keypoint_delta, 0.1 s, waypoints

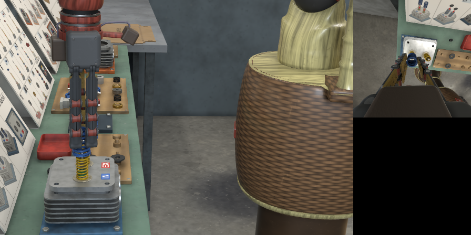R -145 360 902, 0 100 0, -28 0 96, 31. Camera 534, 2 34 94, 100 -5 0

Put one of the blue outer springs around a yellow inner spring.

R501508499497501505500501497
